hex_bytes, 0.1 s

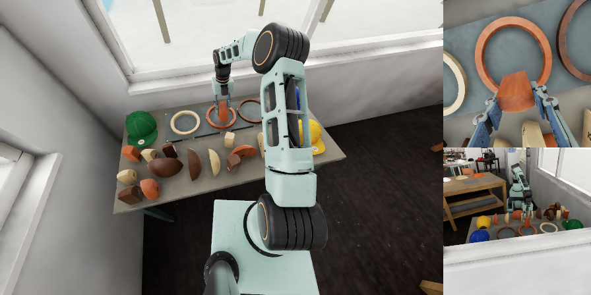R 5 598 639, 0 100 -1, 97 0 24, 49. Base. Camera 732, 0 85 53, 100 0 0

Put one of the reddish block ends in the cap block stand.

80D81A83C800800800BF9800800800
